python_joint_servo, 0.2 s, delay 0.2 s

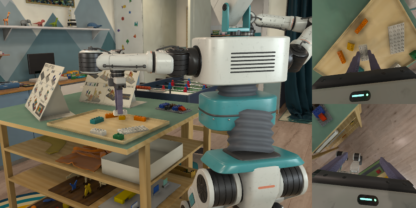R joints 127 52 -99 114 -61 99 -116, 369 -218 232, 0 0 -100, -2 -100 0, 128. L joints 101 83 -100 109 -89 90 -56, 387 430 64, 0 0 -100, -99 -13 0, 30. Torso joints 249. Base. Camera -982 537 394, 96 -20 -22, -21 -98 -2
right.servo_j([2.210, 0.906, -1.729, 1.992, -1.072, 1.725, -2.024])
right.gripper.move(0.128)
left.servo_j([1.755, 1.441, -1.741, 1.905, -1.545, 1.576, -0.979])
left.gripper.move(0.030)
torso.move(0.249)
base.move(0.000, 0.000, 0.000)

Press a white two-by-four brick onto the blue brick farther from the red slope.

right.servo_j([2.211, 0.905, -1.729, 1.991, -1.071, 1.726, -2.025])
left.servo_j([1.809, 1.137, -1.795, 1.762, -1.473, 1.550, -0.690])
left.gripper.move(0.019)
